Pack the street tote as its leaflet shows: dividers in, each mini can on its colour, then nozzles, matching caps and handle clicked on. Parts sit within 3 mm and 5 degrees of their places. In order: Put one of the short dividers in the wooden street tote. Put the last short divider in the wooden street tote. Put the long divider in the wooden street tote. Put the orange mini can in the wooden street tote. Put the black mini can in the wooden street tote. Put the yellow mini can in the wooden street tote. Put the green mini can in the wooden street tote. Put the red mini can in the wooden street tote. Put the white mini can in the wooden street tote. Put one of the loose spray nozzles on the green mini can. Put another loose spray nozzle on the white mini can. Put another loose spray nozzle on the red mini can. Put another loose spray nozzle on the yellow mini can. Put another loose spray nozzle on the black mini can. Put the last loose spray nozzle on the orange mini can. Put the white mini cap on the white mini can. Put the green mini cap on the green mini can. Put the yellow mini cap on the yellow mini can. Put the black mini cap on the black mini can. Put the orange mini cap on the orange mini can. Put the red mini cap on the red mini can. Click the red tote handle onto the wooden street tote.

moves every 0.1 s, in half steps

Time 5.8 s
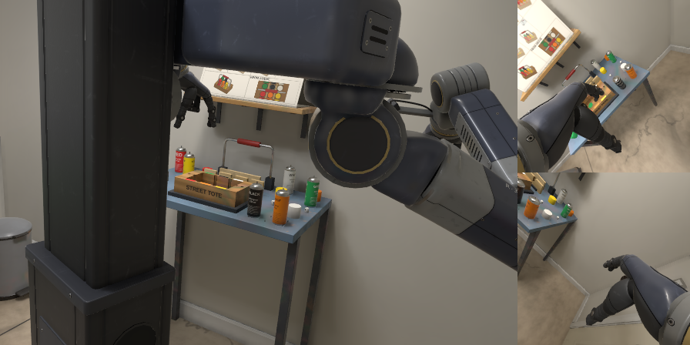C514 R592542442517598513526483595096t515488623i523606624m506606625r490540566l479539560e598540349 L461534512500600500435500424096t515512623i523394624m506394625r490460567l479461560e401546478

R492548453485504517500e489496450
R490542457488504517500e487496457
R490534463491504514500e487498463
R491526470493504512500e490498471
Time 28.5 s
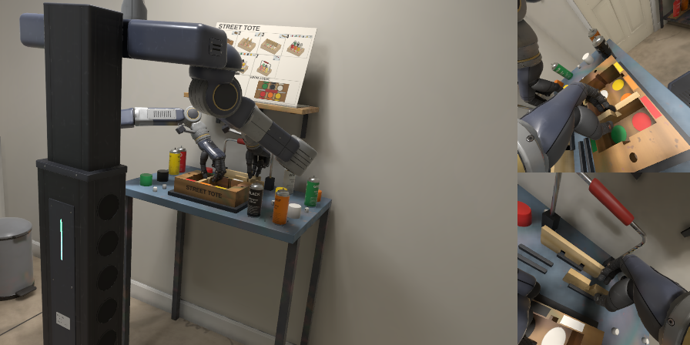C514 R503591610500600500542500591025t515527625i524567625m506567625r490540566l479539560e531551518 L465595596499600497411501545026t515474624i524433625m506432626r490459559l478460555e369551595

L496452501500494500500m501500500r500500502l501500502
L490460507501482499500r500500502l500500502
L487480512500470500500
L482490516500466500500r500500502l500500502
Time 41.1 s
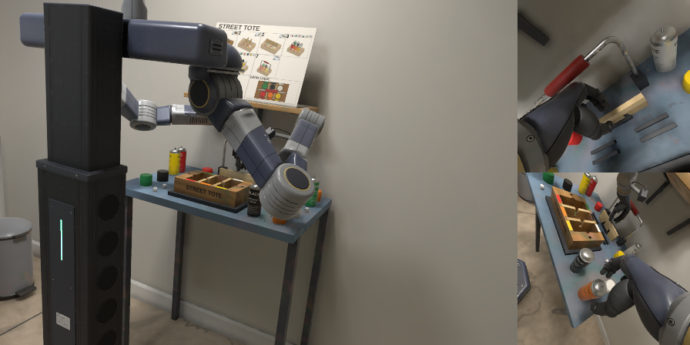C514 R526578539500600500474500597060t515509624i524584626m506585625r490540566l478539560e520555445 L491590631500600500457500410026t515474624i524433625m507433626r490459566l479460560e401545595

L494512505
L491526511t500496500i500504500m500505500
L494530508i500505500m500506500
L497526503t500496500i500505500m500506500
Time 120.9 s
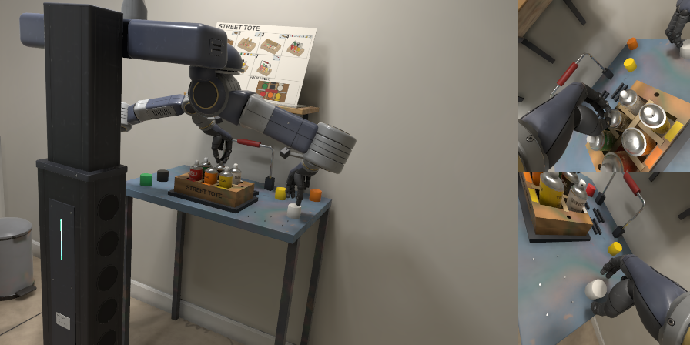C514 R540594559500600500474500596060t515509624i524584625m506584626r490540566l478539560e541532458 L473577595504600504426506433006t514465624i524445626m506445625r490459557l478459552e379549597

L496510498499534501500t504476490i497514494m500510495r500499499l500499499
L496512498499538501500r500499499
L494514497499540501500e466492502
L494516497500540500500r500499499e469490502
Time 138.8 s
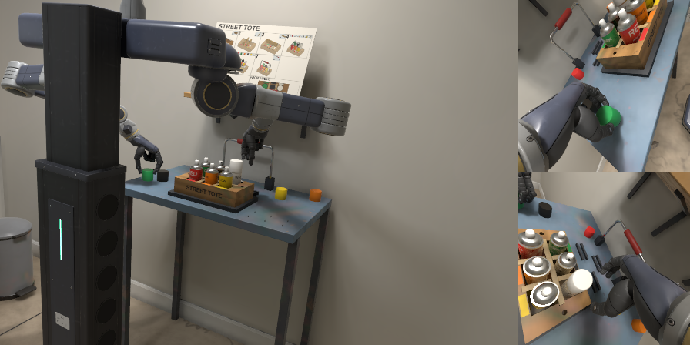C514 R501574593500600501474499596060t515509624i524584625m507584625r490542565l479540559e548520501 L406596607500600500410500457034t515478624i524430625m506429625r490460563l479461557e314522565

R597540530 L570446492t504468490l501500498e532484558
R592546531r500499501l500499501 L582446491m500516495r500500497l500500498
R588550530 L584448490r500500497l500500498
R583550530 L582450489
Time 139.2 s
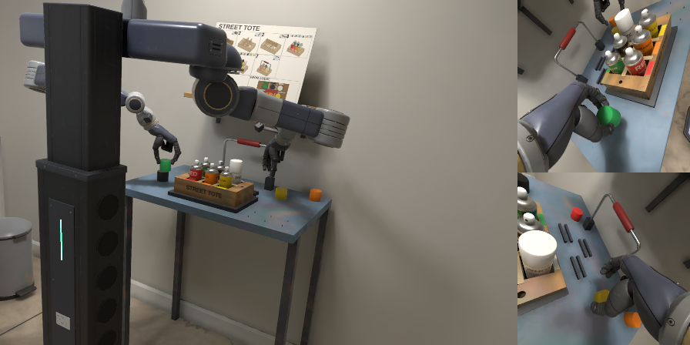C514 R521585600499600500474500596060t515509624i524584625m507584625r490541566l478539560e547527499 L424584605500600500409500458033t515479624i524431625m506430625r490460559l479461554e322520579

R576548528500500497500e489526521 L584448490500500500500r500499497l500499498e566488573
R553546519 L585448489e577482570
R529542508 L585450489e579480563
R510524502 L584450490r499499499l500499499
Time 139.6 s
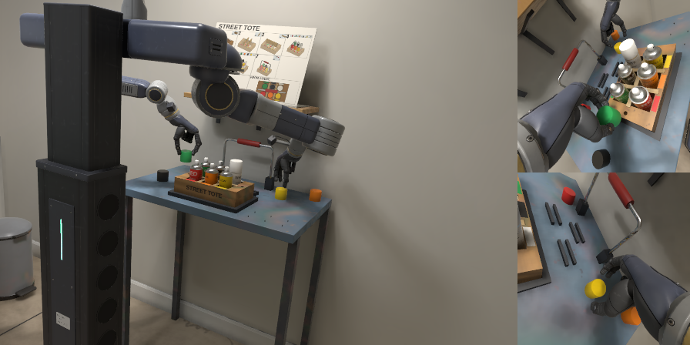C514 R531595604500600500474500596060t515509624i524584625m506584625r490541566l478539560e545532503 L443573603500600500409500458033t515479624i524431625m506430625r490459557l479460552e338517593

R501506499 L582450489
L580462488
R497498497 L571478491r500498499l500499499e574484532
L541508494e546498514
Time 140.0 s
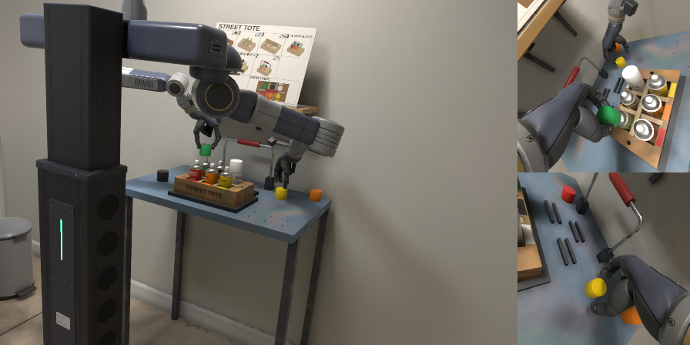C514 R531595604500600500474500596060t515509624i524584625m506584625r490541566l478539560e545533503 L459567601500600500409500458034t515479624i524431625m506429625r490458556l478458551e356513603

L511530498
L497526500
hold
hold
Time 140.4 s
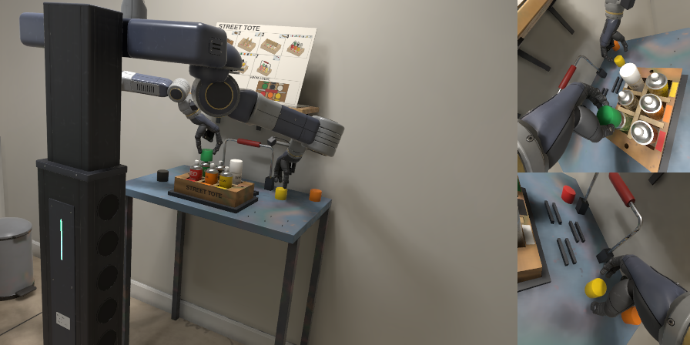C514 R531595604500600500474500596060t515509624i524584625m506584625r490541566l478539560e545533502 L460571602500600500409500457036t515480624i524430625m506429625r490457556l478458551e358515603

hold
hold
hold
hold
R497498500 L496500498
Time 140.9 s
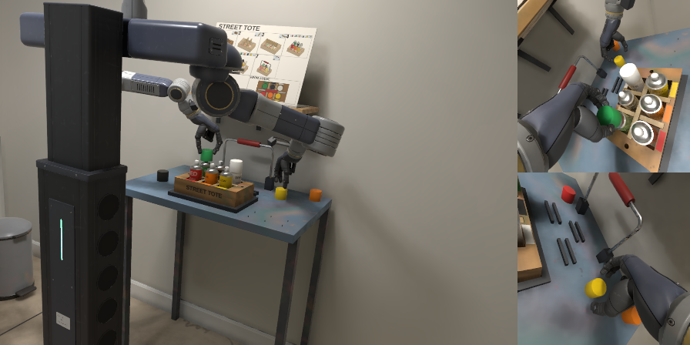C514 R531595604500600500474500596060t515509624i524584625m506584625r490541566l478539560e545533503 L460571602500600500409500458036t515481625i524430625m506429625r490457556l478458551e358515603

hold
hold
hold
R497498497 L499504496t505454480i497523493m499522491
L497512494t505452478i497524492m499523490
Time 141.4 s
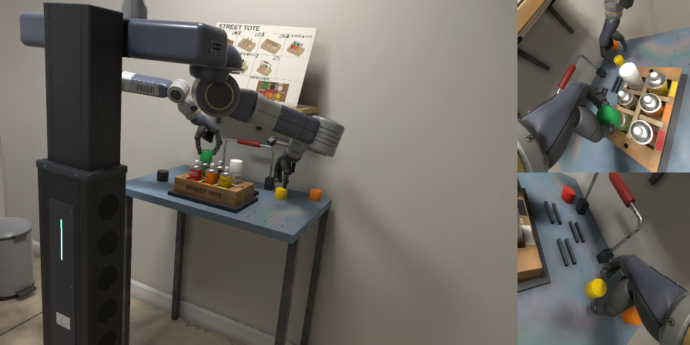C514 R531595604500600500474500596060t515509624i524584625m506584625r490541566l478539560e545533503 L460572601500600500409500458036t515480624i524430625m506429625r490457556l478458551e358516603

R499498499 L497522497t505452478
L499530499t505452478i497525491
L499542499
L497550497
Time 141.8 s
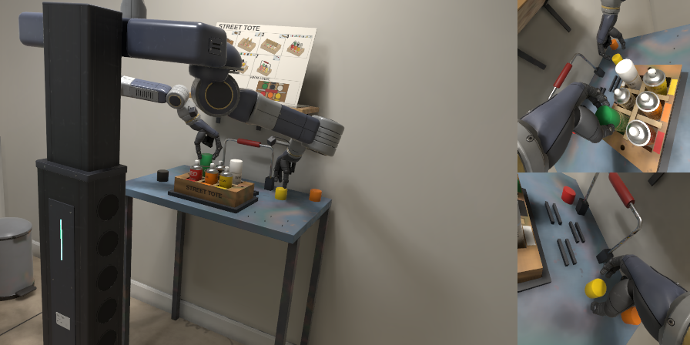C514 R531594604500600500474500596060t515509624i524584625m506584625r490541566l478539560e545533503 L460577601502600501409502458035t515480624i525432624m505429624r490457556l478458551e358520603

L494548500
hold
hold
hold
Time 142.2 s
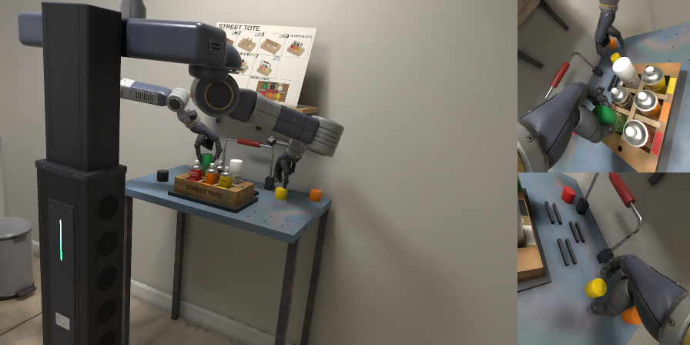C514 R531595604500600500474500596060t515509624i524584625m506584625r490541566l478539560e545533503 L460579600501600500409502458033t515480624i526435624m505429624r490457556l478458551e358522602

hold
hold
R504516513 L493524504t502474493i497510497m501512497e503502500
R508532523499502501500t500504500i500495500m500496500 L491518505t500500499i500501500m500501500
R505538520t500505500m500495500 L491514505t500501500i500499500m500499500
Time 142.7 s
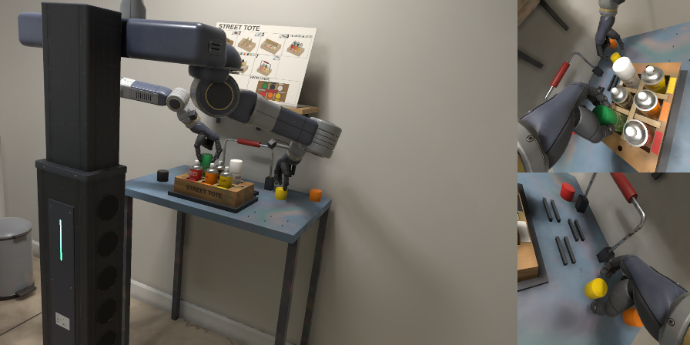C514 R532598606500600500474500597059t515510624i524583625m506584625r490541566l478539560e544535506 L460579600501600500409501458035t515481624i526434624m505428624r490457556l478458551e358521603

R500534508500500500500t500505500i500495500m500495500 L493506504t500502500i500497500m500498500
R499518499t500504500i500495500m500495500 L496494498t500502500i500496500m500497500
Rt500504500i500495500m500495500 L496488496t500507500i500491501m500492501r500501502l500501501
Rt500504500i500495500m500495500 L497488494t500509500i499485501m501488501r500503503l501503503
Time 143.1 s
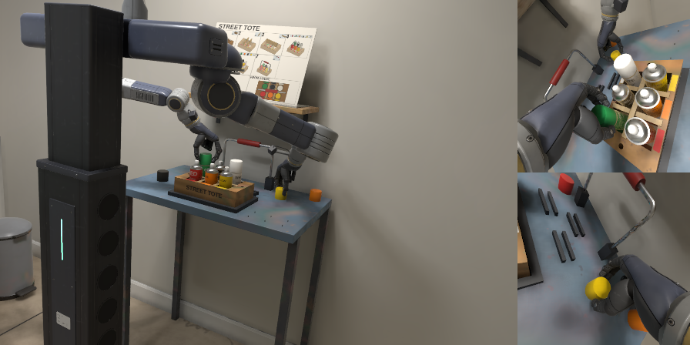C514 R532603608500600500474500597046t515515624i524576625m506577625r490541566l478539560e542538507 L459579601500600500409500458043t516484624i526429624m505423624r490457556l478458551e358520603

R497498497t500504500i500495500m500495500 L500488497t500506501i498489501m501492501r500501505l500501504
Rt500504500i500495500m500495500 L500486500t499502500m501498500r500501503l500501503
Rt500499500i499500500m500495500 L499480499r500500502l501501506
Rt500507499i499498500m500497499l501500499 L497462500t500499500i500499500r500499504
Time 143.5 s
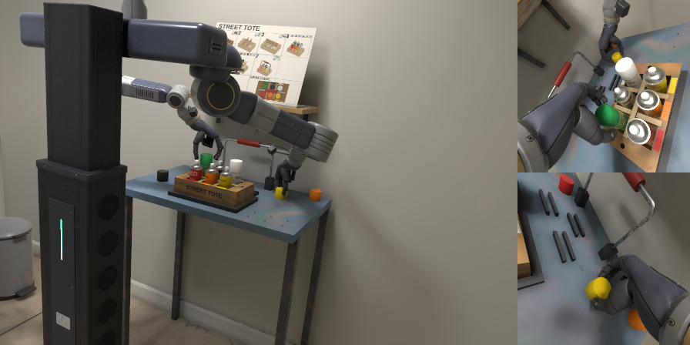C514 R532603608500600500474500597041t515517625i524572625m506572626r490541566l478539560e542538507 L459576601500600500409500458058t515490624i524418625m506416625r490459561l478461556e358519603

R497494497t501521496i499492498m500493497r500500497l501501498 L491450503t500501500i500498500m501499500r500500504e494468500
R495474494t502533491i499485497m499487495l501500497 L465460519e468472489
R488452487t503534490i498484496m499485495r500500497l501500497 L439478535m500499500e437486477
R466440466500498500500t503533489i498482495m499482494r500500497l501500497e519468471 L422506543r500501501e425506466
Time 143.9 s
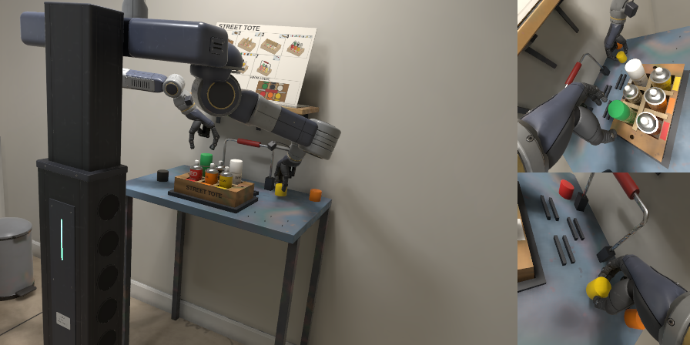C514 R531598606500600500474500597035t515522624i524572625m506572625r490540563l479539557e544535505 L453568606500600500409500457060t515491624i524416625m507416625r490459565l479461559e350513600

R445438444500496500500i498482495r500500497e521462455 L415530544e423522459
R437438436500496500500r500500497l500500498e517462451 L414544542r500501501e428528455
R434442433500496500500r500500497l500500498e514466454 L415550538r500500501e435530451
R436440434500494500500e511466457 L417552534e444528451
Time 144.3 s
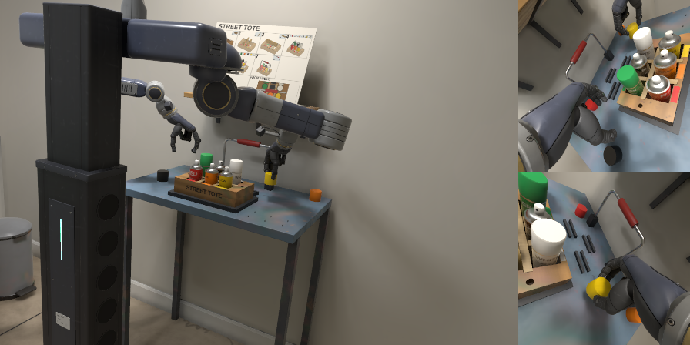C514 R520586595500600500472500596034t515522624i524571625m506571625r490540560l479539555e548526494 L436575614500600500409500458060t515491624i524416625m506416625r490460566l479461559e333519590

R436442434499494501500r500501497l500501498e508466462 L417552531e446528449
R433442434499496501500e507466466 L417552528e455528449
R430442437500494500500e504468475 L426552526e465524456
R419450452499492501500r499501499l500501499e504470496 L450548517
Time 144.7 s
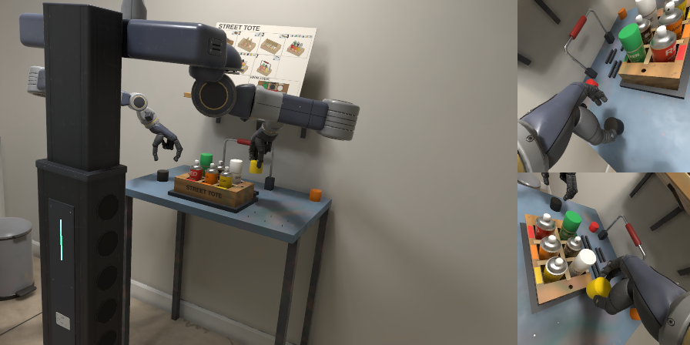C514 R504571579500600501468500595033t515522624i524571625m506571625r490541557l479540552e550519486 L416588622500600500409500457060t515491624i524416625m506416625r490460566l479461559e323525579

R409460467499490501500e502476526 L474542508
R404476483499486501500e500484550 L491526503
R411494493500486500500r500501499l500501499e495494562
R442520497500492500500e494506547
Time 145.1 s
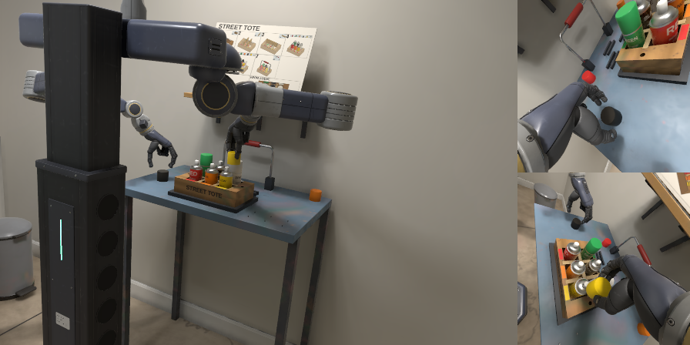C514 R484566575500600500459500591033t515522624i524571625m506571625r490542557l478541551e549515495 L413594623500600500409500458060t515491624i524416625m506416625r490460566l479461559e322528577

R477538496
R496528496 L500498497
hold
hold
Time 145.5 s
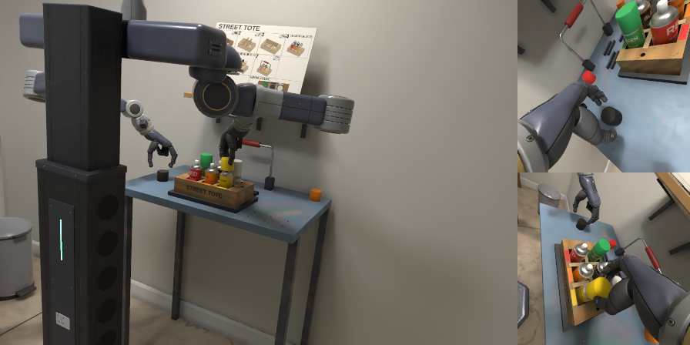C514 R481571575500600500458500591035t515521624i524571625m506571625r490542556l478542551e549518497 L413594623500600500409500458060t515491624i524416625m506416625r490460566l479461559e322528577

R500500500500498500500
hold
hold
R500498497
Rt504535489r500501500 L500498497
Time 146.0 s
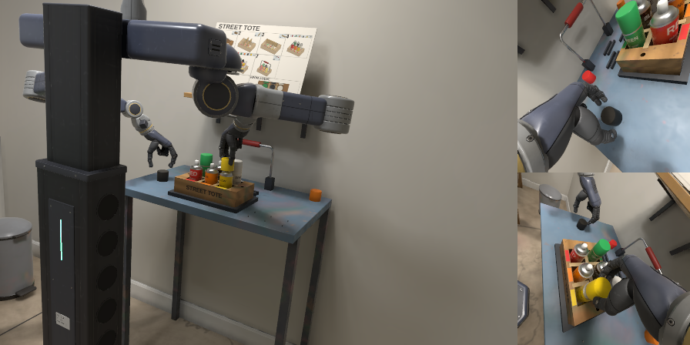C514 R481572575500600500458500591036t515520624i524571625m506571625r490542556l478542551e549518497 L413594623500600500409500458060t515491624i524416625m506416625r490460566l479461559e322528577

hold
hold
hold
R503500497 L501498499
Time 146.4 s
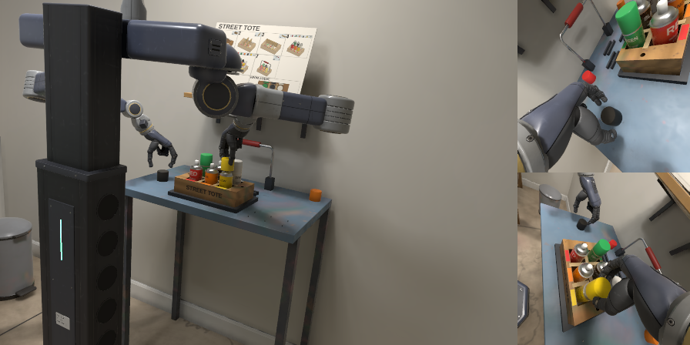C514 R481571575500600500457500591037t515519624i524571625m506571625r490543556l478542551e549518497 L413594623500600500409500458060t515491624i524416625m506416625r490460566l479461559e322528577

hold
hold
hold
R499506499t505546481i497477493m500478491
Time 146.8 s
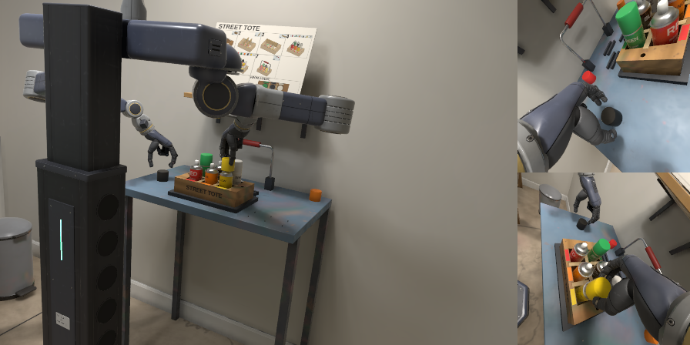C514 R481572575500600500458500591037t515519624i524571625m506571625r490543556l478542551e549518496 L413594623500600500409500458060t515491624i524416625m506416625r490460566l479461559e322528577

R500514500t506549479i497475492m500476490
R500524500500500503500t506549478
R500532497
R500540497
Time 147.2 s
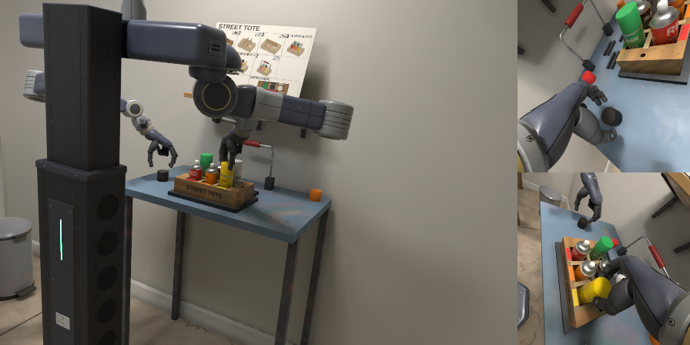C514 R481576575498600501457499590036t515520624i525570625m508571625r490543556l478542551e549521496 L413594623500600500409500458060t515491624i524416625m506416625r490460566l479461559e322528577

R502552496
R503550497
R506536497
hold
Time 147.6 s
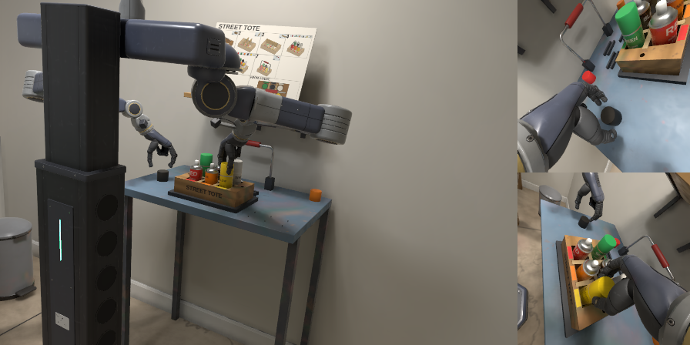C514 R480579575498600501457498590035t517519624i524568625m508570624r490543556l478542551e548524496 L413594623500600500409500458060t515491624i524416625m506416625r490460566l479461559e322528577

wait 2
R507524496t501527493i498489497m498488497
R507520496t500499500i500499500m500499500
R507516496t500499500i500501500m500501500e498494504
R506508497t500498500i500503500m501502500e500492503
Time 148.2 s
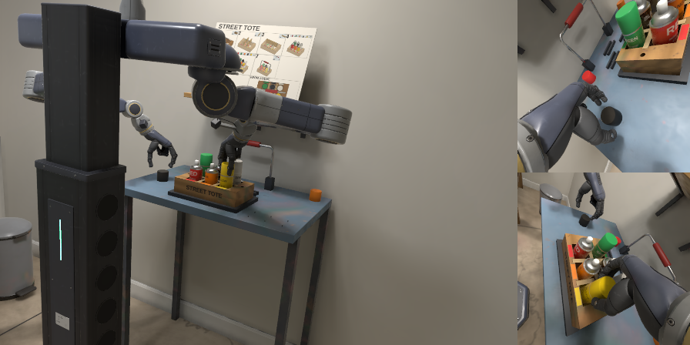C514 R481581575499600500457500590039t517516624i525569625m508571624r490543556l478542551e548524496 L413594623500600500409500458060t515491624i524416625m506416625r490460566l479461559e322528577

R503494497t500498500i500504500m501503500
R499490496t500494499i500508500m500508500r500499502l500499501
R499488496t499492500i500511501m499512501r500500504l501497503
R499488496t499495500i499509501m498508501r500499504l500499504
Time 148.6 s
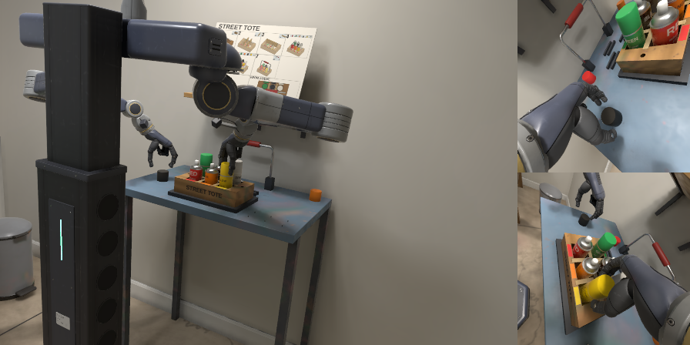C514 R481579575499600500458500591053t517511624i525578625m508580625r490543558l478541552e549522496 L413594623500600500409500458060t515491624i524416625m506416625r490460566l479461559e322528577

R500486497t499499500r500497504l500499503
R500480500r500497504l501499506
R497464497500502500500t499502500r500499504
R492452497501508499500r500501503
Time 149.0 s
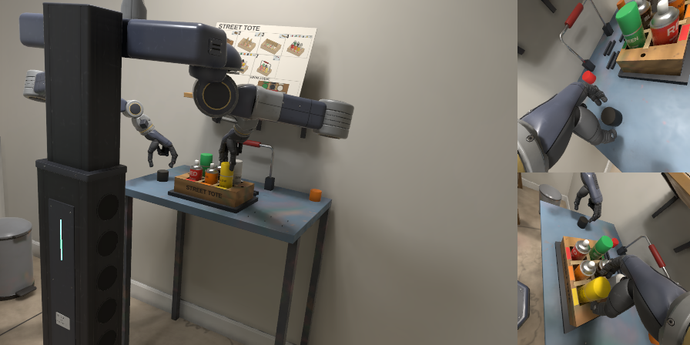C514 R481574575499600500458500591058t516510624i524583626m506583625r490540563l479539558e549520496 L413594623500600500409500458060t515491624i524416625m506416625r490460566l479461559e322528577

R480466494501520499500r500500502
R468486492501530499500r500500502
R465496495501536499500e490506553
R466498496503538500500t500505500i500496500m500496500e485506560
